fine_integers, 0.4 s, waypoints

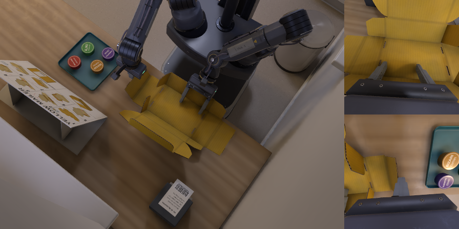R 497 -171 67, 0 -3 -100, -3 -100 3, 0. L 459 91 18, 72 -1 -69, -2 -100 0, 80. Base. Camera 1006 247 1513, -30 -13 -95, -53 85 5
49692,-17084,6720,31137,-527,-35,0,45878,9124,1807,28810,-261,12328,8020,0,0,0

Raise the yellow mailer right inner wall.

49783,-13973,6764,31235,-503,-46,34,45804,9282,783,28949,-238,11967,8020,11,-2,1
